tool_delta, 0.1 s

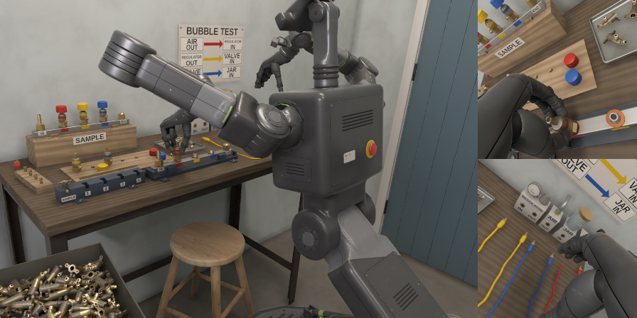R 126 245 1440, 0 100 0, -69 0 73, 96, tips 15 -12 123, 21 106 124, 4 106 125, -13 107 122, -28 104 102. L -167 402 1153, 1 100 -1, 86 -1 -50, 15, tips 15 -31 124, 24 -60 125, 6 -61 125, -10 -43 56, -22 -41 51. Base. Camera 479, 2 35 94, 100 -6 0

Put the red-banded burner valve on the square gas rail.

R501500499500500500500 L499500501501501526486t500499500i500500500m500501500r500500500l500500500 B500500500
